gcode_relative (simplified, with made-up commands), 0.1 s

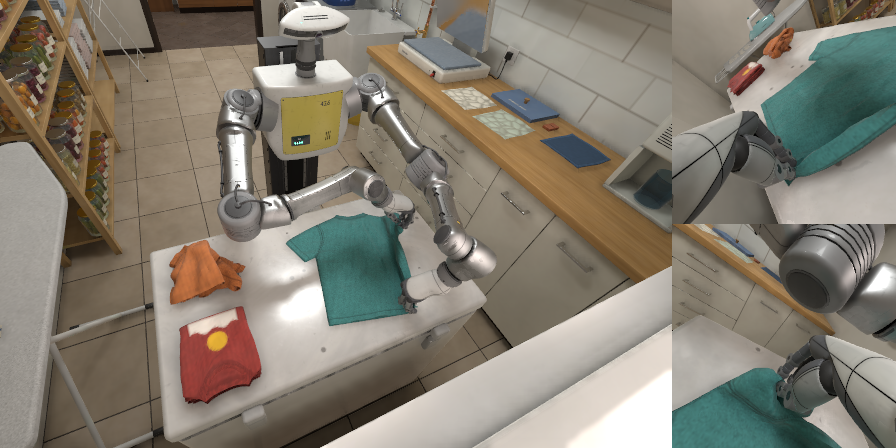R 516 146 75, 4 13 -99, 23 96 13, 0, tips 20 54 129, 26 63 135, 5 57 134, -11 56 132. L 765 48 46, 2 9 -100, 23 97 10, 0, tips 17 -42 135, 26 -54 136, 9 -56 136, -11 -51 132. Base. Camera 1039 -381 829, -58 33 -74, 41 91 9

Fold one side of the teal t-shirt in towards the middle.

T1 G91 G1 X-1.2 Y-6.2 Z4.3 A1.0 B-0.3 C-0.1 S0.0
T2 G91 G1 X-0.9 Y-3.0 Z1.1 A1.2 B-0.2 C0.1 S0.0
